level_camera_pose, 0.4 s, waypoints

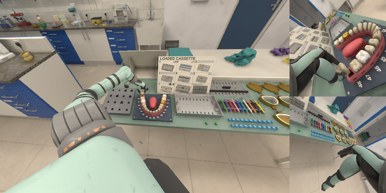R 463 389 -2, 0 100 0, 78 0 62, 81, tips 13 -10 103, 18 89 104, 3 90 105. L -50 562 566, 0 100 -1, -100 0 -8, 13, tips 13 -21 104, 13 -56 105, 5 -38 53. Base. Head 52 45. Camera 1429, -4 74 68, 100 5 0
R616597249500600500578500562081t500500500i500500500m500500500 L488641391500600499400500492013t500500500i500500500m500500500 B500500500 E500500

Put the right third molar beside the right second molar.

L487648391500600500400500492000t501487497i501513497
